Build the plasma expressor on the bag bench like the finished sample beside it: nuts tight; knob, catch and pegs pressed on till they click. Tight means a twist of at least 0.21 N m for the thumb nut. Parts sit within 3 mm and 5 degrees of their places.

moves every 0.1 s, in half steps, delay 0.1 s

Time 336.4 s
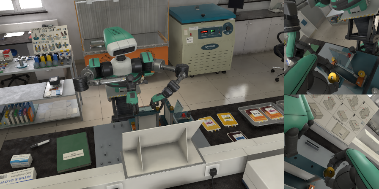C532 R478743586501600500513500401021t515529624i523566625m506565624r490542556l478541551e389697606 L516742594500600501595501470021t515471624i523435625m506435625r490457556l478458551e563707660

Rt501508498i500497499m500498499 Lt500493498i500503499m500503499
Rt500501500i500499500m500499500 Lt500499500i500501500m500501500
R503498499500482500500t500499500i500501500m500501500 L500498500501484498500t500501500i500499500m500499500
R502498501500438500500t500499500i500502500m500502500 L500500500501438498500t500501500i500498500m500498500
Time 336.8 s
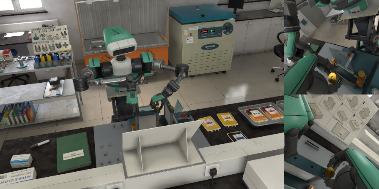C532 R478743586500600500513500401023t515527624i523566626m506565624r490543556l478542551e389697606 L516742594500600501596500471023t515472624i523435625m506434625r490457556l478458551e563707660

R499500502500398500500i500502500m500502500e418522509 L500500500501396498500t500501500e547496583
R497500501500382500500i500502500 L499500502500380500500
R497498501500382500500 L499498502499382502500
R498498499501384498500m500499500 L500498500497386501500r500501501l500501501
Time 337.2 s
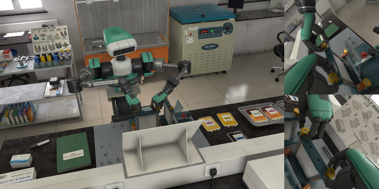C532 R478743586499600501571501430026t515526624i523568625m506567624r490543556l478542551e377700607 L515742595501600502593499536026t514473624i523433625m506432625r490457556l478458551e570706672

R498500499501386498500t500499500m500499500r500499502l500499501 L500500500500388500500t501501500r500502502l501502502
R500500500501388498500 L500498500500390500500e507484531
R500500500501390498500 L500500500500390500500r500500503l501501503
R502500501501388498500 L498498499498386499500r500500504l500500503
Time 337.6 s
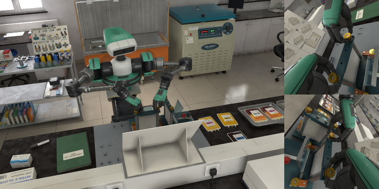C532 R478743586499600500600501499026t515526624i523568625m506567625r490542558l478541552e375708607 L515742595500600502542499591026t515474624i523433625m506432625r490459557l478460552e574705683

R500500500500382500500m500501500e586514486 L498500499500382500500i500499500r500501504l500500503
R502500501501400498500t500501500i500498500m501501501r500499508l501498508 L498498499498400499500t500499500i500501500m500501500r500501507l501501506
R500498500501442498500t501505499m500499500l501499507 L501498498498442499500t500495499m500502500r500501505l501501504
R500500500498500499500t501510498i500495499m500496499r500500504l501500504 L502500501501500498500t500490498i500504499m500504499r500500501l501500501
